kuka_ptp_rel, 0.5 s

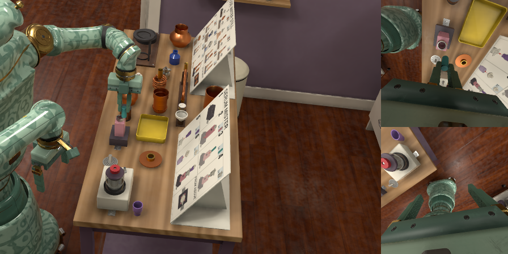R joints 127 38 -99 123 -102 103 -129, 401 -129 1000, 0 0 -100, 0 -100 0, 110. L joints 56 66 -31 130 134 -128 30, 407 287 933, 6 -17 -98, 95 32 0, 17. Torso joints 239. Base. Camera 1005 -925 2066, -21 72 -66, 92 37 11

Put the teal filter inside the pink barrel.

R: PTP_REL {A1 0.02, A2 -0.02, A3 0.03, A4 0.04, A5 0.01, A6 0.01, A7 0.06}
L: PTP_REL {A1 -5.20, A2 4.26, A3 4.65, A4 1.51, A5 1.21, A6 2.47, A7 -9.68}
L: GRIP(0.5)
